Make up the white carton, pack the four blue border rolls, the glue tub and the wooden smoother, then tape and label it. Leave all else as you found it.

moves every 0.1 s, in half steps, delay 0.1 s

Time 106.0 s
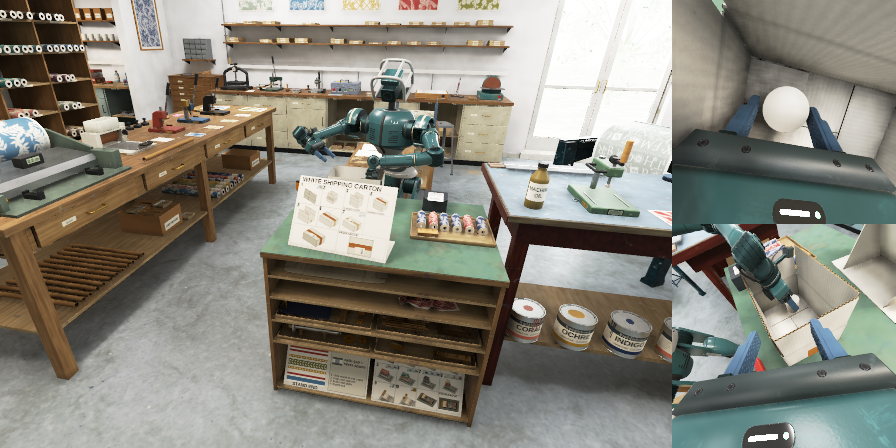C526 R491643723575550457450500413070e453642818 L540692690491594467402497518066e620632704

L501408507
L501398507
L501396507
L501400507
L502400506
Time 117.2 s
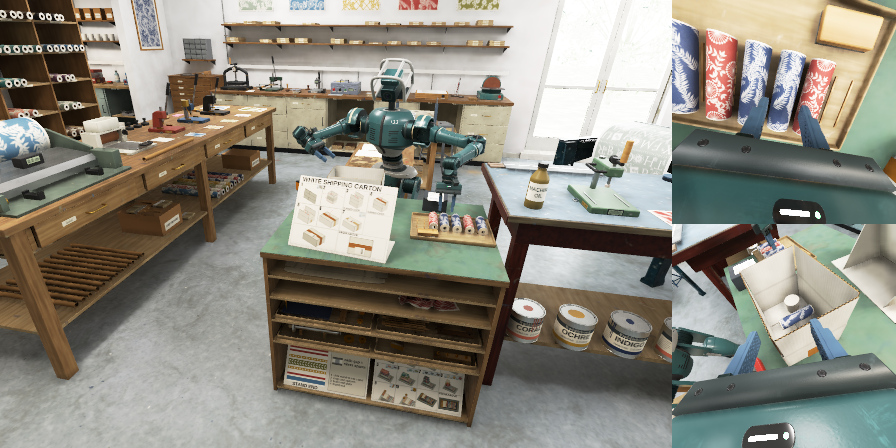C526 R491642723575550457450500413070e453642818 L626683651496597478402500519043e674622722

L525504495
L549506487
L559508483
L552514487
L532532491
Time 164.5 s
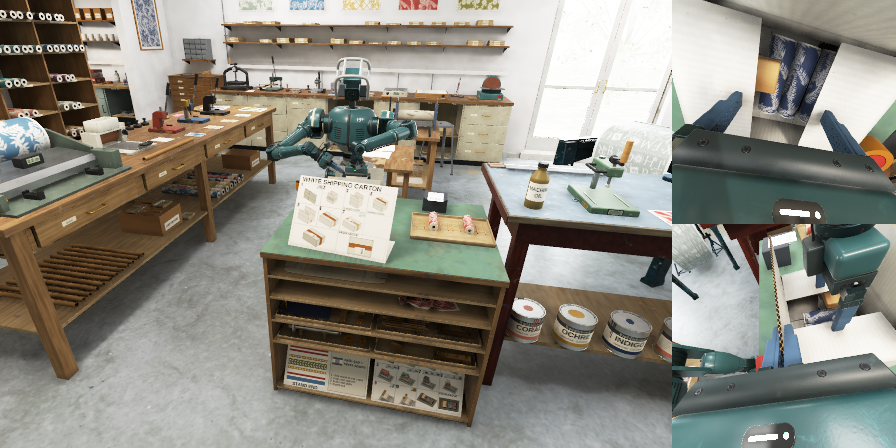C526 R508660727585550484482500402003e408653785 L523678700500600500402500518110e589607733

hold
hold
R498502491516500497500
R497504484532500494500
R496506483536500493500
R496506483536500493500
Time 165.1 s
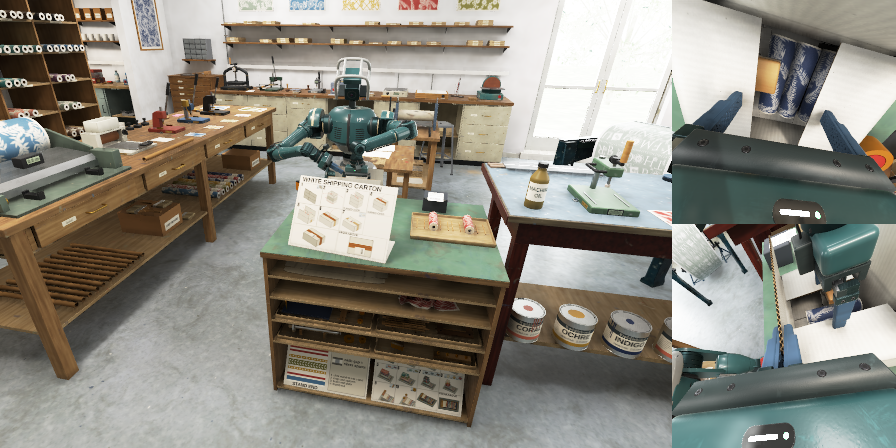C526 R508660724587549493482518403003e411653782 L523678700500600500402500518110e589607733

R496508483536500493500
R496510483536500493500
R496510483538500492500
R496512483538500492500 L502500499
R496514483538500492500 L500484497
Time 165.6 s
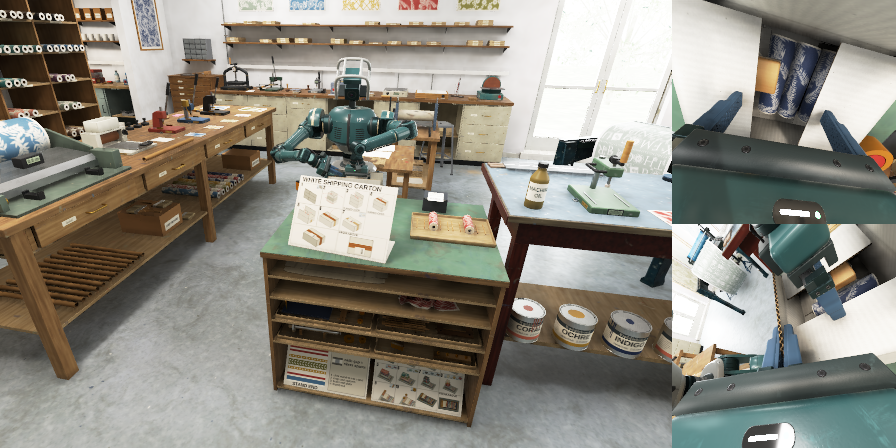C526 R507662719590543509484550415003e417653776 L523678700500600500402500518110e589607733

R497514484538500492500 L502464496
R497516484538500492500 L502442493
R498516486536502493500 L502424490
R497518487536502493500 L500416482494500502500
R497518487538502492500 L498420470490500503500
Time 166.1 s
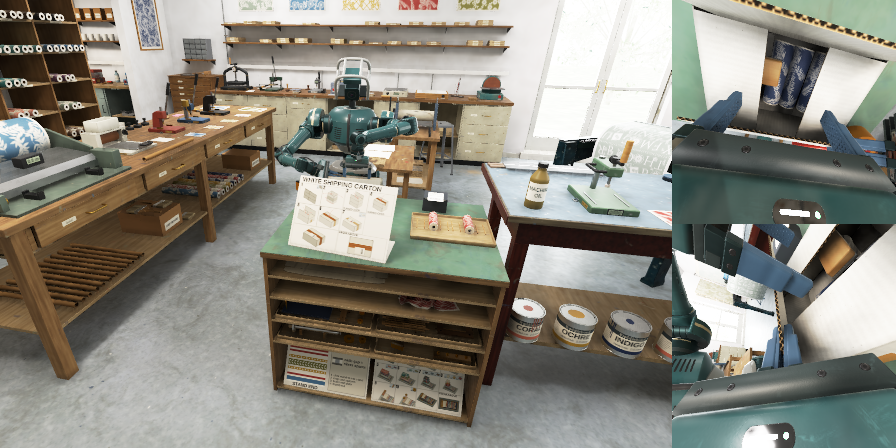C526 R506665715592532523489577437003e425654771 L524661698500600498402500518110e590600735

R498520488538502492500 L498430454484500503500
R499520490536502493500 L497440442479500503500
R498520491536502493500 L496460427477500504500
R499520493536502493500 L495482417475500505500e480494498
R500516494529502494500 L495504417475500505500
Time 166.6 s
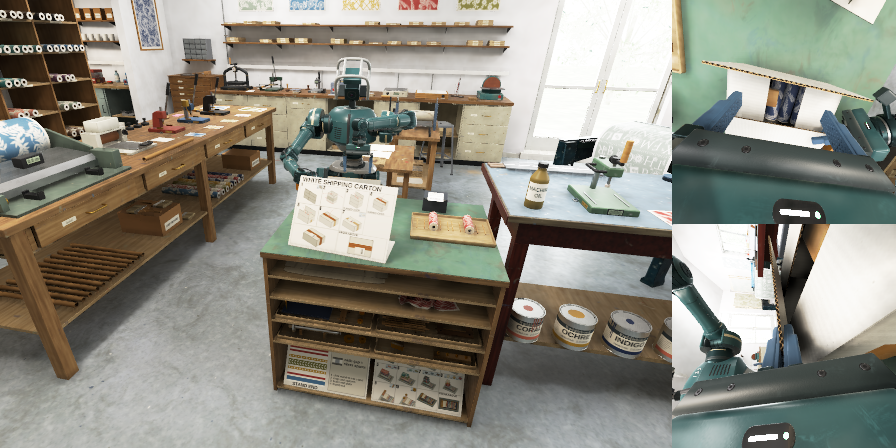C526 R505670713593517531494594467003e433656768 L523648680496598479402500518110e586595736

R500510497514502498500 L495518433480500504500
R500500500493502501500 L499538459488500502500
R501490504475502505500 L498548486
R502486506467502507500 L502538512
R501486507465500506500 L506520532
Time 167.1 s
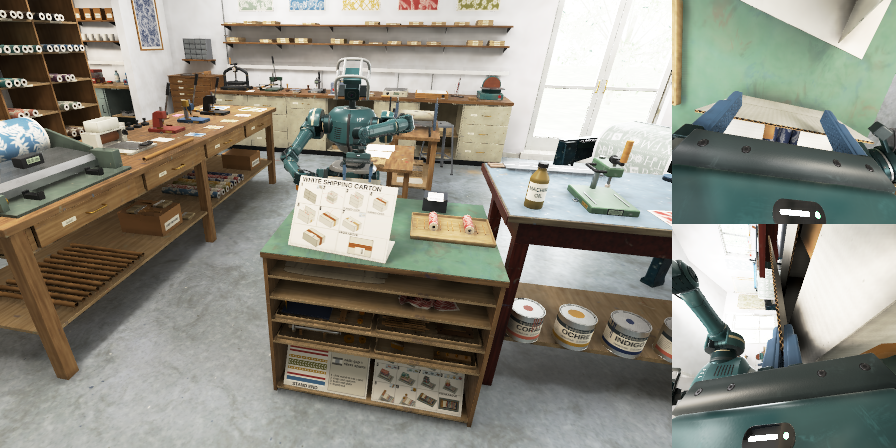C526 R506669713593522529492590458003e430656769 L522656672494595470402500518110e585600734

R502486509464500507500 L508508540
R503486510464500507500 L509506542504500499500
R503486510465500506500 L509508542512500498500
R502488509468500506500 L508512543517502496500
R500492506475502505500 L508524549525502495500
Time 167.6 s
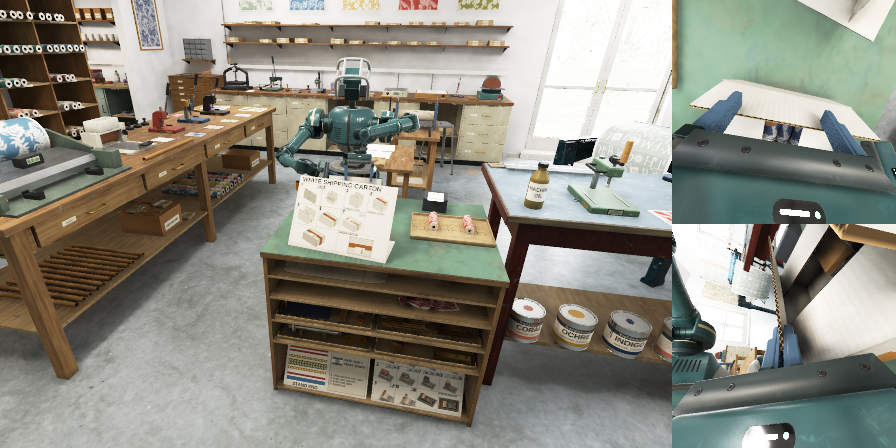C526 R506665716591535521488572432003e423654772 L525658682495597476402500517110e591599736

R498496501484502503500 L509538553532502494500
R499498498 L508552549532502494500
L507564542529502494500
L506562529519502494500
R499500496498502501527 L503552516
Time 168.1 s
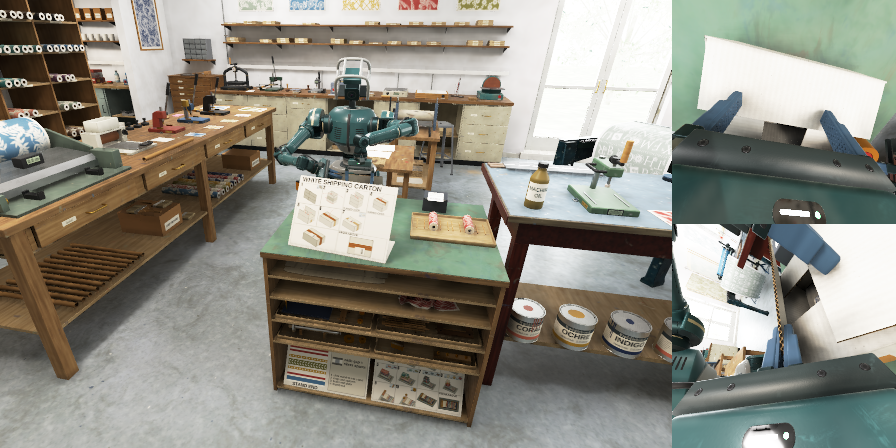C526 R506664717591537518487567427003e422654773 L527670693499600499402500518110e590605734

L501520504
L498484494499500498500
L498466488496500501500
L498464486496500501500
R497500500 L498464486496500498500e493478504
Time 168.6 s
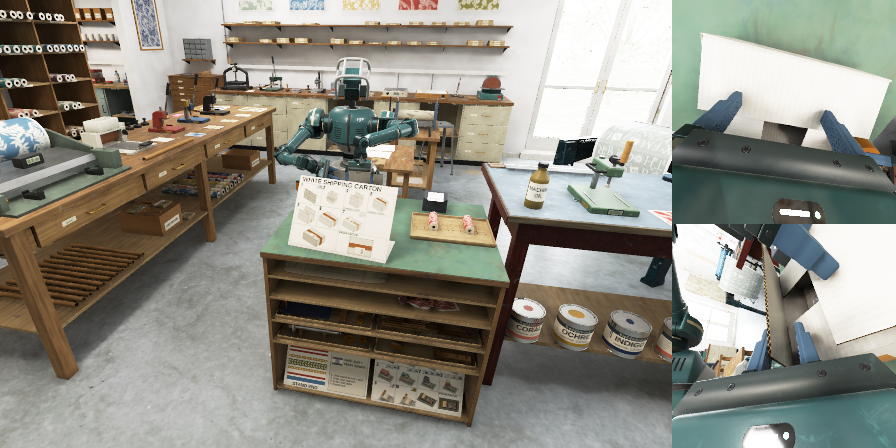C526 R506664717591538517486567427030e421654773 L526667692499600497402499518110e590604734

R488500502 L497460484494502500500e494474505
R462500508 L495448475490502501500
R438500514 L494438468486500502500
R426500515 L493434467484500503500
R431500514 L494438468487500503500
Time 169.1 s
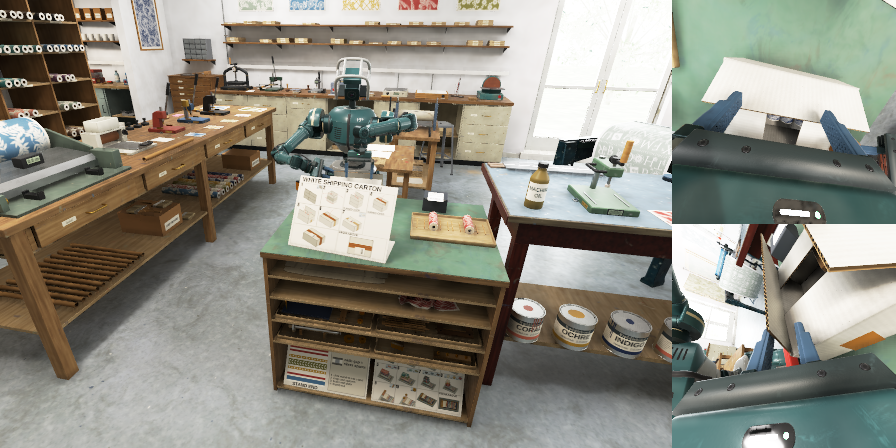C526 R494664719591538517486567427030e415653778 L525652685498599487402500518110e588597736

R457500508 L496462480491500502500
R484500503 L498484491
hold
hold
hold
R465482511500502500540 L483500533511478509460
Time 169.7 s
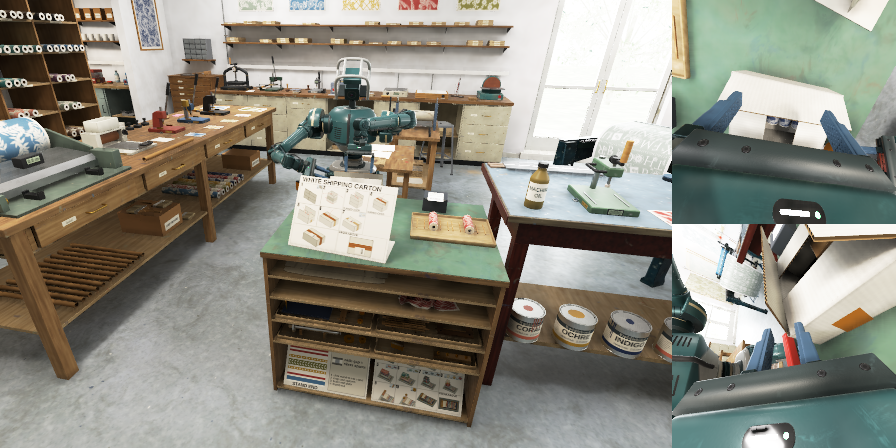C526 R489664720591538517486567427030e412653781 L524647682497598483402500518110e587595736

R430464523498504501540 L468500567521458516460
R411468516495514507540 L461498578526452518460
R408482497490524513540 L461496578527452519462
R406494483487532519540 L463498577525452520500
R403498475486538520540 L460498576525452520500
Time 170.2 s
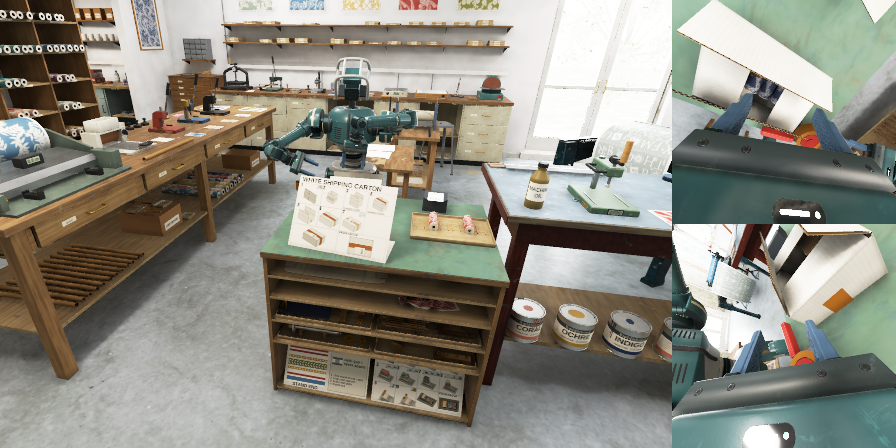C526 R468658721589545502471561426066e399646794 L515647700485599499404485478075e591595737

R400500472486540520539e458466559 L460496576527452519500e518496506
R397502472484540521500 L459496575527452519500
R396500473484540521500 L460496573527450519500
R396498473485540523500 L460496573527450519500
R397498475487540522500 L459496572525452520500
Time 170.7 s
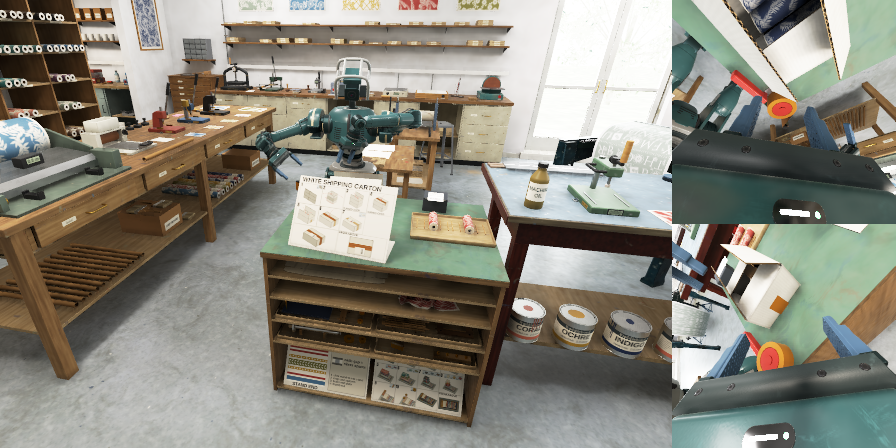C526 R440658714572559463434541437110e390638809 L504646721464593511429480433060e596594739

R394496475484540521500 L459496572525452520500
R394496475484540521500 L460498571525452520500
R393496476484540521500 L461500568525454520500
R391496477485540523500 L465508561523458517500
R392496479485540523500 L470518552520464514500
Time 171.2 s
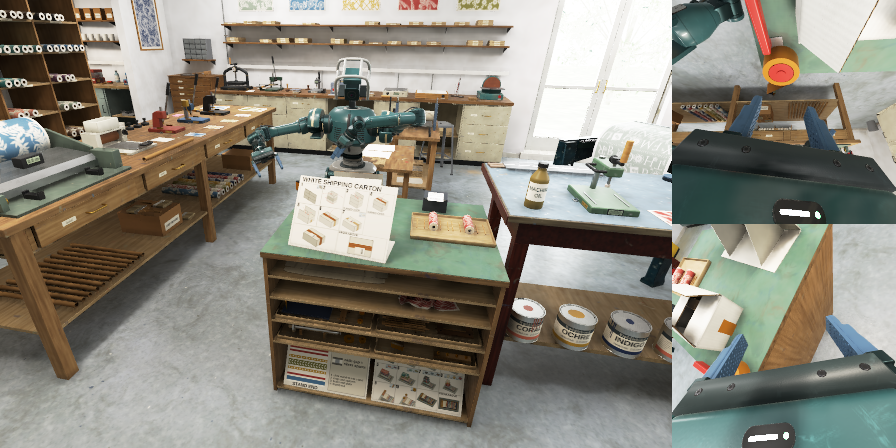C526 R410657707539562432409518464110e387632819 L493645740442581510469490406060e599591741

R402496481486538520500 L475530542518474511500e479454513
R408496481487536519500 L481542537513480510500e449408533
R433496489490526513500 L488560523509486508500e429406537
R471498496 L495580510505490506500e418444520
L498590501e418484499
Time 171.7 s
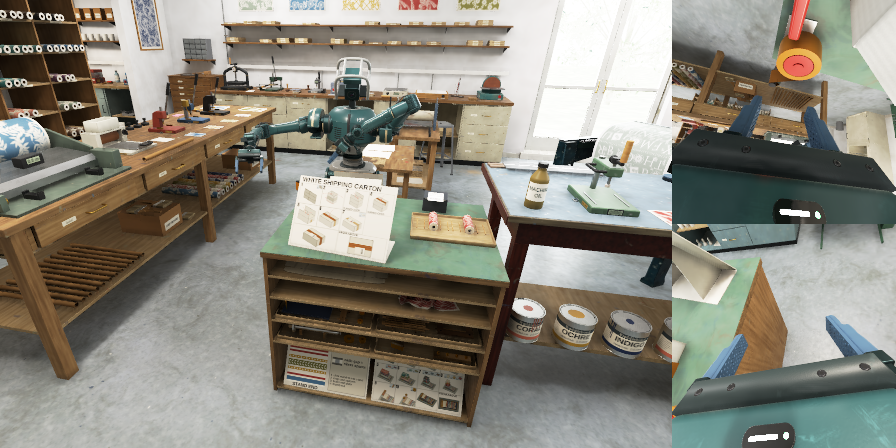C526 R387655702507557418400500491110e386630822 L488658749433574507490500400060e584574747

L500594500e425514486
L500570500e450524482
L500532497e479514491
Le493506498
R500500500
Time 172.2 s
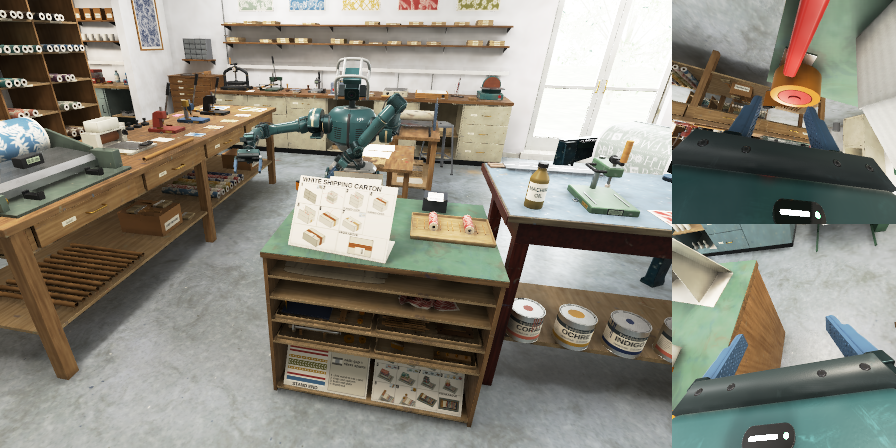C526 R388655702507557418400500491110e386630822 L488675749432573506491500400060e573577744

hold
hold
L498506501501500502500
L496534501502498509500
L495564497502498514500e490568464
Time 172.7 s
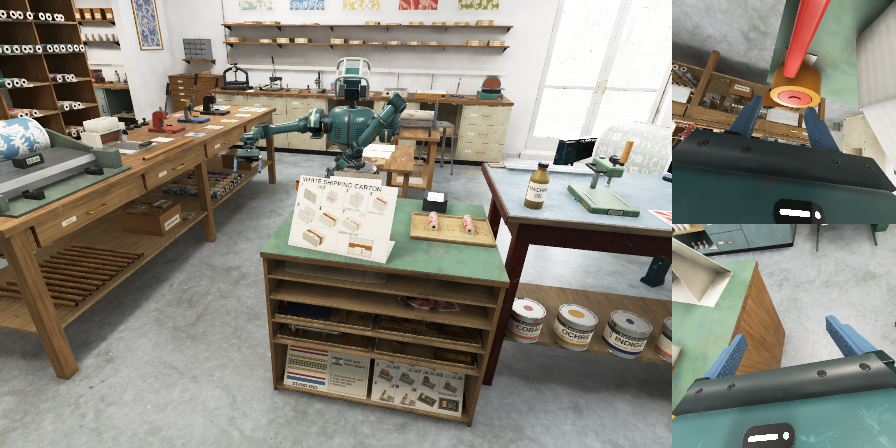C526 R388655702507557418400500491110e386630822 L487676749431572506492500400060e573580742

L495574497500498516500e502590456
L496566498500498516500e517596462
L497556500500498513500e525590471
L500546500501498510500e526578481
L502526499e516546491
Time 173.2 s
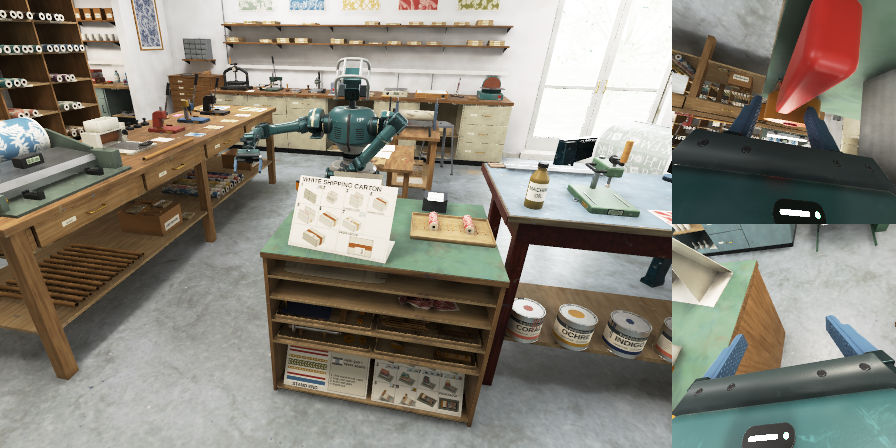C526 R388655702507557418400500491110e386630822 L486694749422563505493500400060e577605733

Le509514498
hold
L498500501500500500460
L500500500500500500460
L500500500500500500460
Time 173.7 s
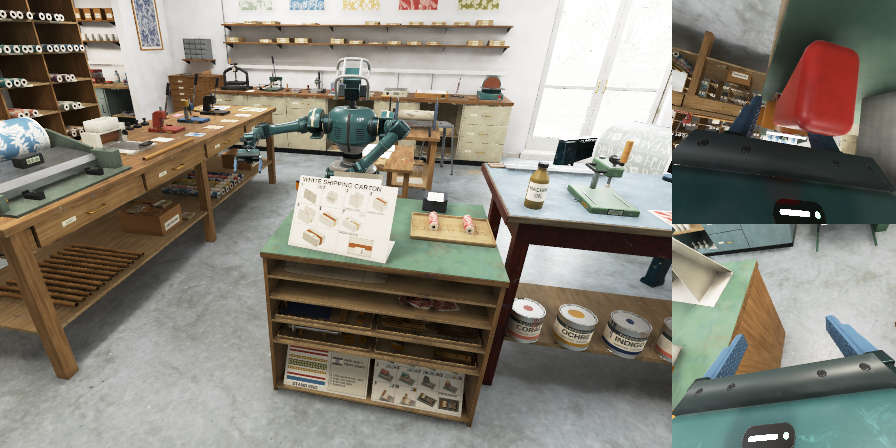C526 R388655702507557418400500491110e386630822 L486697749421561505494500400054e578607732

L500500500500500500460
L500500500500500500460
hold
hold
hold
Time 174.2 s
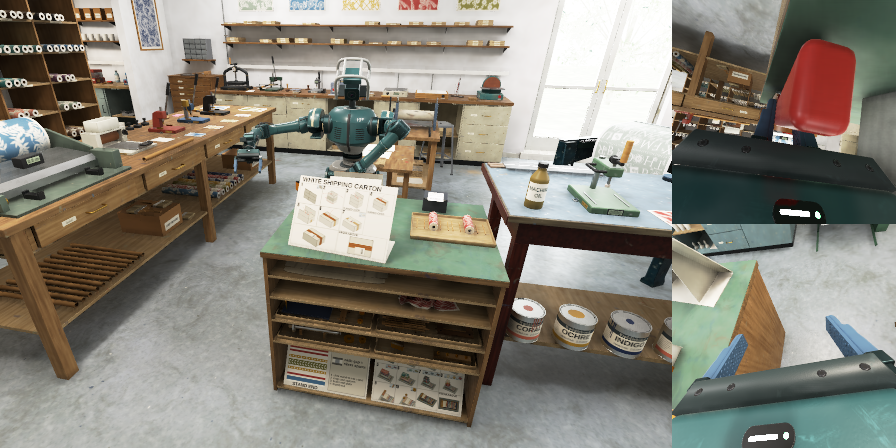C526 R388655702507557418400500491110e386630822 L486697749421561505493500400022e578607732

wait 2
L500468500
L500434500499502498500
L497414500489508496500
L500410500481514493500
L502408499472520489500
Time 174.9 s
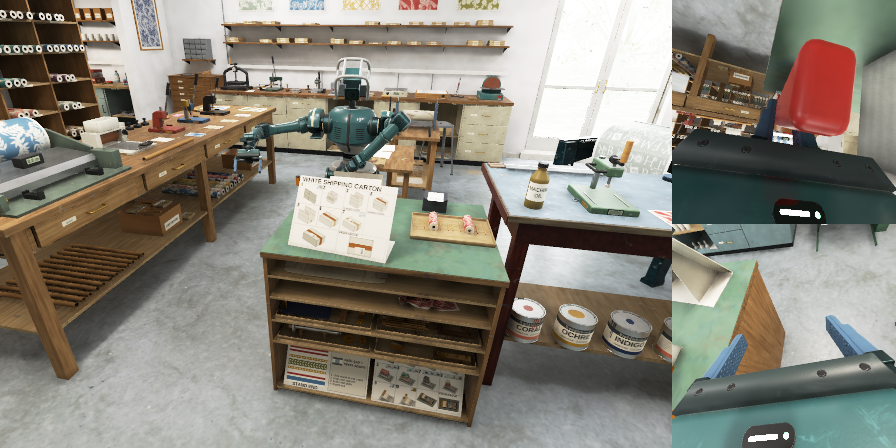C526 R388655702507557418400500491110e386630822 L487683749424565505490495401022e577587738

L503408497466524487500
L503408495463526484500
L501410489463526484500
L499416477463526484500
R507498502500498500500 L500426469463524484500e514460544
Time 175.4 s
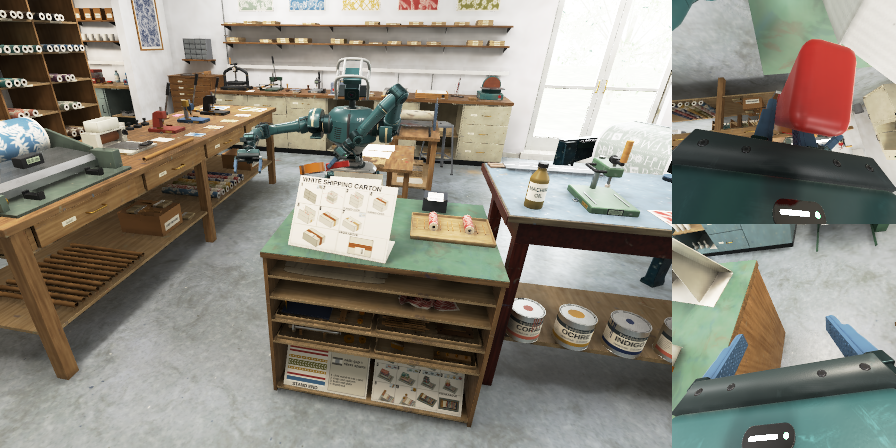C526 R388655702507557418400500491110e386630822 L487658747437578498463469412022e576561757

R544494515497490500500 L496432459464524486500e513476528
R581486531496480498500 L497438453467522486500e510486518
R601482538496474498500 L496440446464524486500e506492513
R603482538496472498500 L496444440464524486500
R603482538496472498500 L495446439464524486500
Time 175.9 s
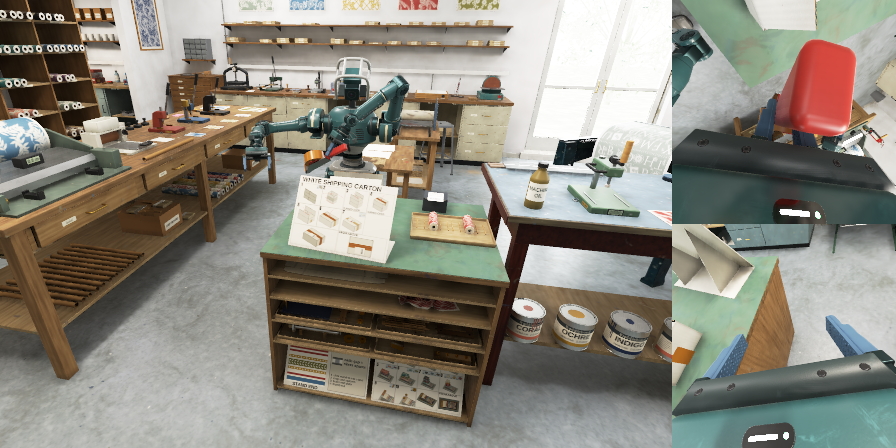C526 R405652709520555419403500476110e385627829 L487641735450585484438452439022e577557762

R601482538497472497500 L495446439464524486500
R602482539497474497500 L493444440463524484500
R602482539495474497500 L493444440464524483500
R601482538495472497500 L493444440466526485500
R601482538496472498500 L492444438464526486500
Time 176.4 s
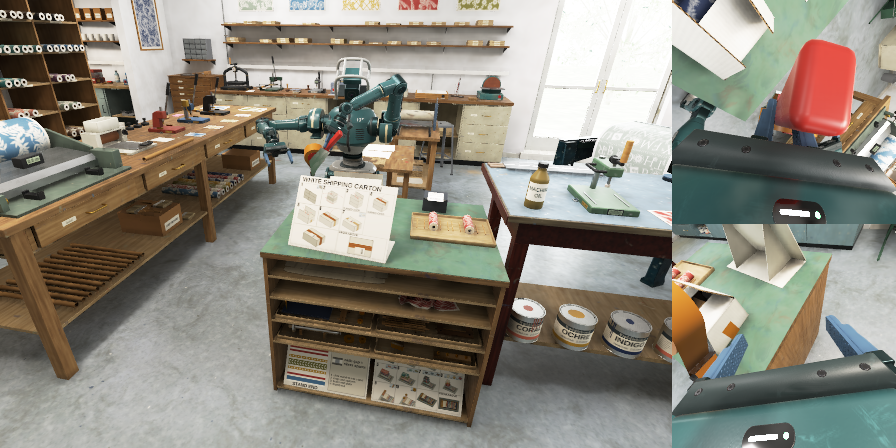C526 R433648720541551425412501453110e385624832 L485626718460585465418450473022e574557763

R602482539496474498500 L494442437463524484500
R601484538497474497500 L493442440464524483500
R601488529497476497500 L492442441466526485500
R602492521497478497500e506524448 L493448443467524486500
R601498511499482498500e509536434 L497466466479514491500
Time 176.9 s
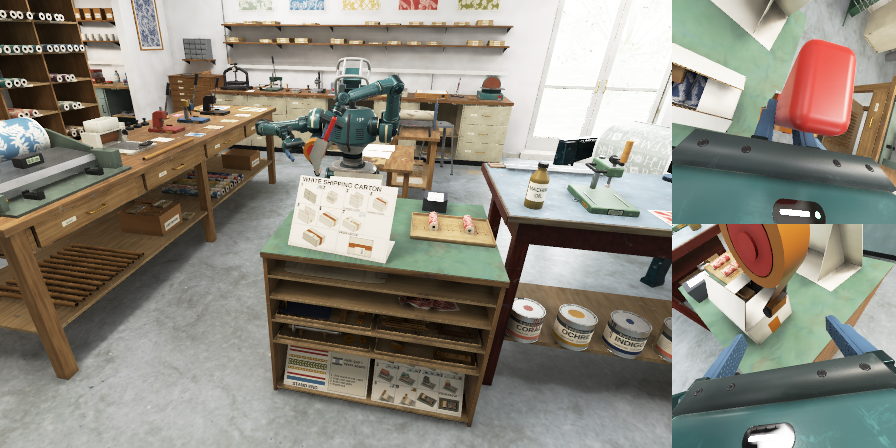C526 R461644730559548435426500433110e386629824 L484611701464577447408463510022e570557762

R601502501498484501500e518544416
R603506491500488500500
R602508484500490500500
R602510481500490500500 L500498500500500503500
R604512483500490500500
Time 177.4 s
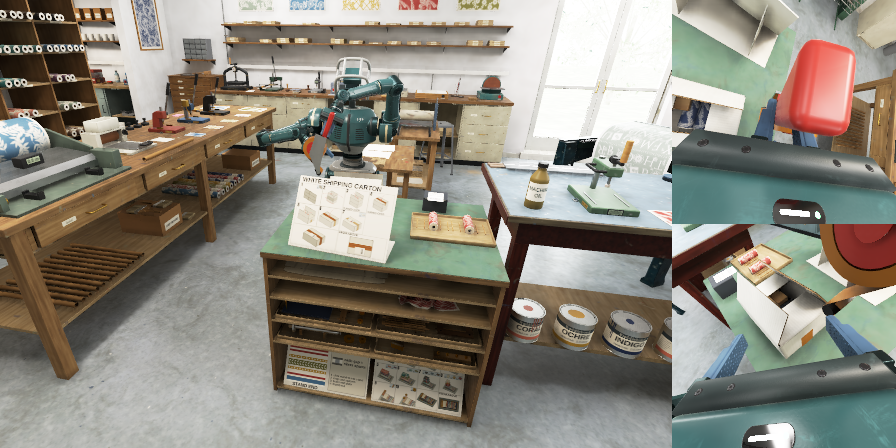C526 R490645728567548443435500424110e395642798 L483608698464575444407467516022e570557762

R602510484500490500500
R599510481501492502500e568522416 L500498503500500503500
R598510477501492502500e573514419
R595508469501494502500e577508427
R586508458504496505500 L500496500
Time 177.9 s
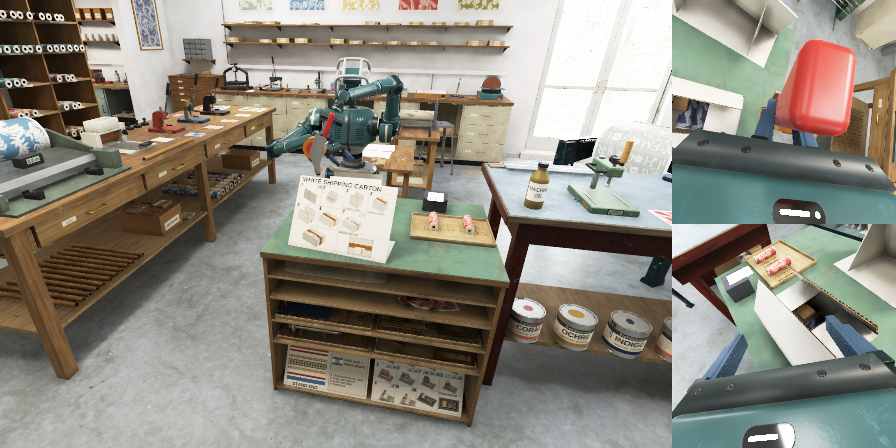C526 R518648722571549450442500418110e415648775 L483609698463574444407466516022e570557762

R579506448505500506500 L500496500
R570504437505504509500
R564502427508506512500
R560500422509506511500
R554502428508506509500
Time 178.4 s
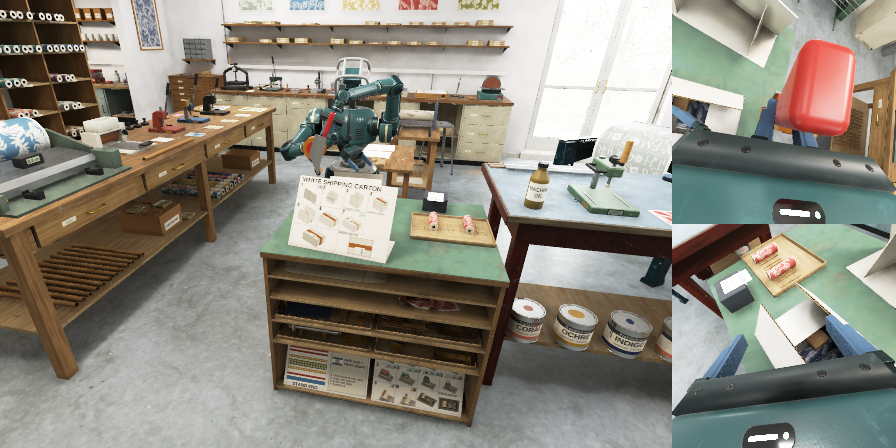C526 R539649706566558452441500419110e440642759 L483608698463574444407466516022e570557762

R532502454505504506500
R510498484
R497498497
hold
R499500498
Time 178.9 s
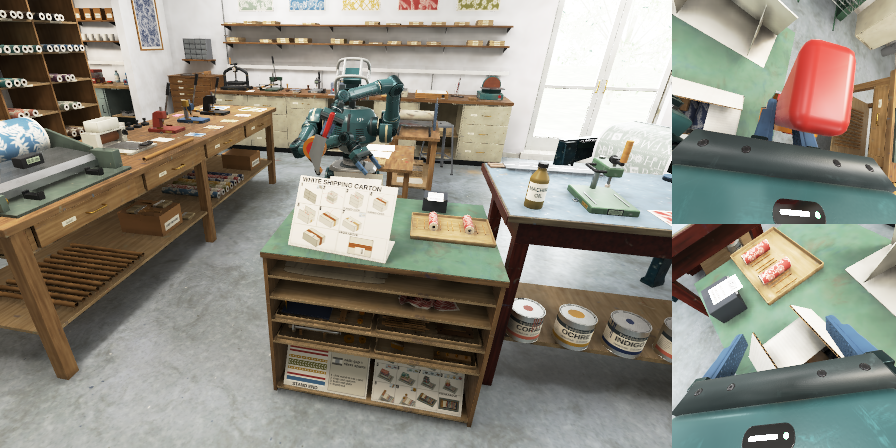C526 R545649698562562452439500421110e447639756 L483608698463574444407466516022e570557762

hold
R500506500500502500490 L500498503
R500538500500508500500 L497506505499500498500
R500570500497514500500 L494516508498500494500
R497572500496518498500 L485534516498500486500
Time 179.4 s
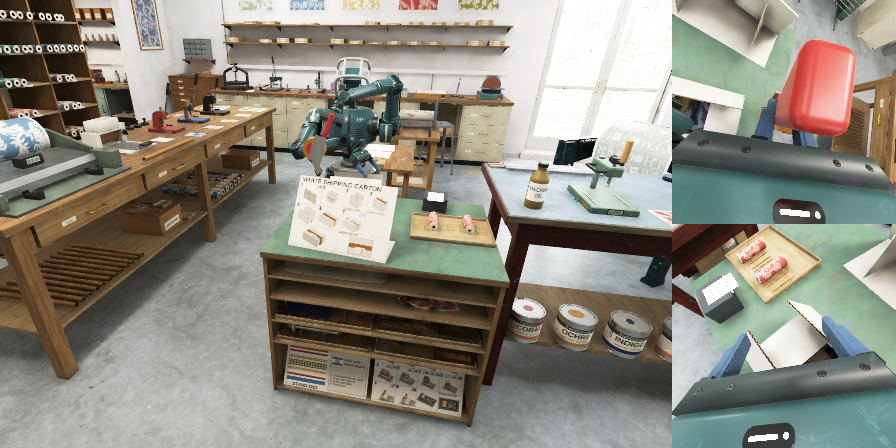C526 R545657697560561448434500424100e447644757 L483611699465575443407468516022e568557763

R498562501497518497484 L480548523496502480500
R498558501497516497500 L477558522496502477500
R500556500497514497500 L480560520496500477500
R500556500499514498500 L479560518496500477500e442522497
R500556503500512500500 L482564518496500477500e450534482
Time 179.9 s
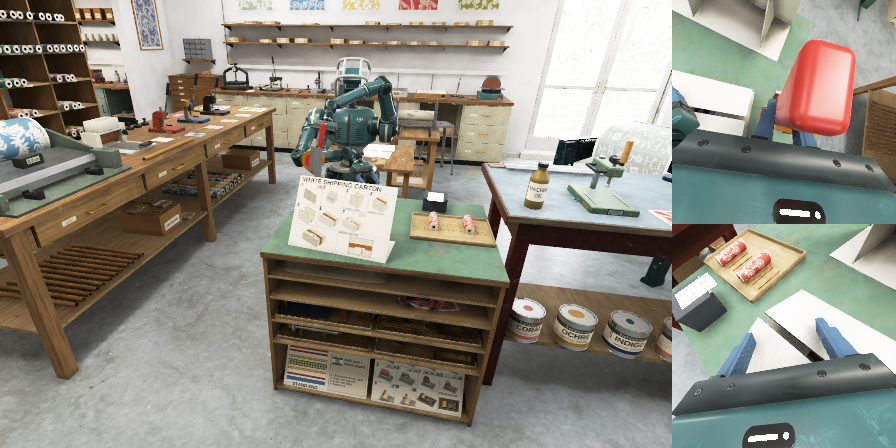C526 R545670698554556437424500435084e448654762 L476626705482579441402491518022e553560764

R498546501501510502500 L490564513496500483500e468538472
R499536498 L502560509498500488500e485532470
R497532500 L514546504499502493500e499520477
R496532498505502503500 L523530499e512514480
L526514496502500499500e523508481
